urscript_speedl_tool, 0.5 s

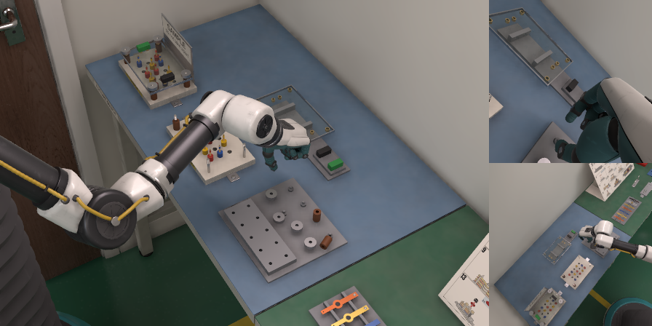R 69 1058 978, 0 100 0, 73 0 69, 14, tips 15 27 124, 16 67 125, 7 44 74, -10 41 66, -21 39 59. Base. Camera 1145, 0 74 68, 100 1 0

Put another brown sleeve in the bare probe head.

speedl(in_tool([-0.199, -0.024, 0.016, 0.00, -0.01, 0.07]), a=5)
rq_move(219)
set_thumb([0.000, 0.000, 0.000])
set_index([0.000, 0.000, 0.000])
set_middle([0.000, 0.000, 0.000])
set_ring([0.000, 0.000, 0.000])
set_little([0.000, 0.000, 0.000])
set_base([0.000, 0.000, 0.000])
